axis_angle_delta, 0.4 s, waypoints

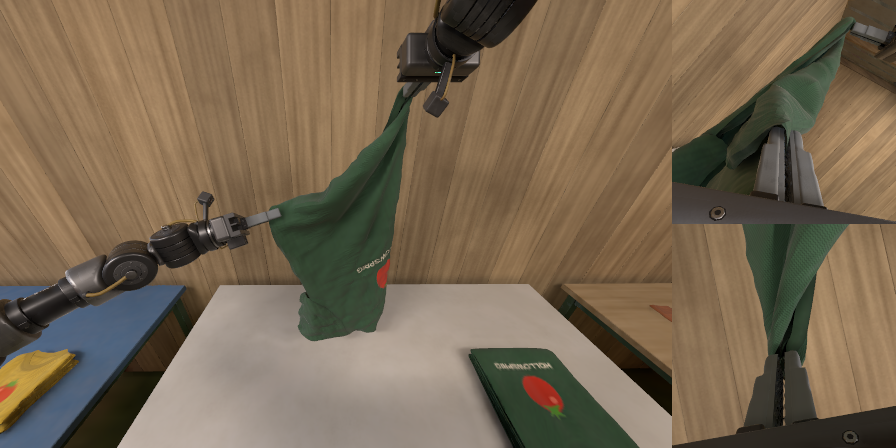R 658 -150 816, 93 7 -37, -7 100 -1, 4. L 604 139 569, 34 -92 18, -84 -21 50, 3. Base. Head 0 28. Camera 142 0 790, 88 0 -47, 0 -100 0

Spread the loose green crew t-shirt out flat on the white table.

right position: -0.7 0.7 -1.2; rotation: -0.09 0.27 0.96 12.0; gripper: 0.0
left position: 1.0 4.8 2.9; rotation: 0.85 -0.52 -0.03 15.1; gripper: 0.0
base: 0.0 0.0 0.0
